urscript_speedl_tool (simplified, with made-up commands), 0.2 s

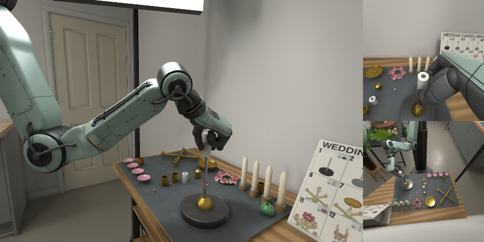R 87 180 572, -7 88 47, 99 0 14, 8, tips 20 38 148, 21 75 150, 8 54 76, -13 52 68. Base. Camera 1277, 0 18 98, 100 -3 0

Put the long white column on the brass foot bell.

speedl(in_tool([-0.090, -0.001, 0.175, 0.00, 0.00, 0.00]), a=5)
rq_move(255)
set_thumb([0.000, 0.000, 0.000])
set_index([0.000, 0.000, 0.000])
set_middle([0.000, 0.000, 0.000])
set_ring([0.000, 0.000, 0.000])
set_base([0.000, 0.000, 0.00])
